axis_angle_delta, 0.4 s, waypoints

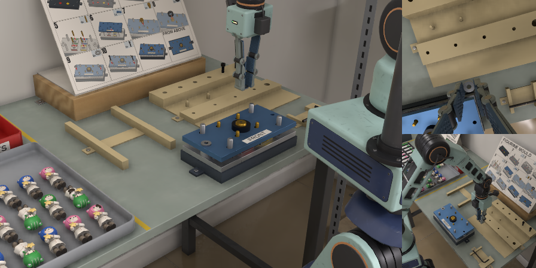R 465 60 911, 2 0 -100, 26 -97 0, 21. Base. Camera -579 741 1436, 77 -42 -48, -47 -88 2

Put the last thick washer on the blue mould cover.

position: -8.7 -1.1 1.7; rotation: -0.08 1.00 0.01 0.6; gripper: 0.0
base: 0.0 0.0 0.0
